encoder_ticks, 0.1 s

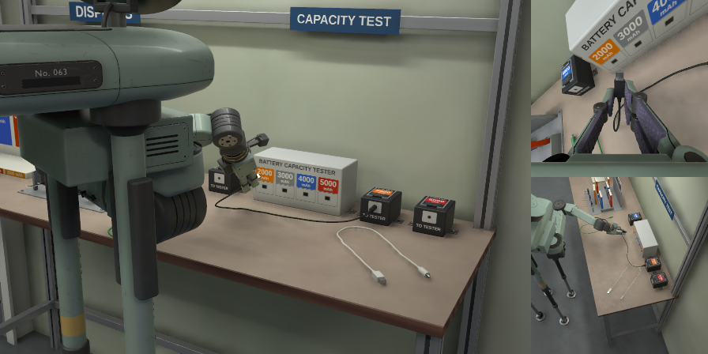R joints -104 95 79 135 122 78 -26, 635 304 937, 57 43 -70, 2 -86 -52, 15. Torso joints 618. Base. Camera -248 -858 1375, 60 75 -28, 78 -63 2
862,3127,2945,3583,3433,2939,1757,15,618,0,0,2048

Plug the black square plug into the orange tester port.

863,3121,2950,3581,3454,2935,1746,0,618,0,0,2048
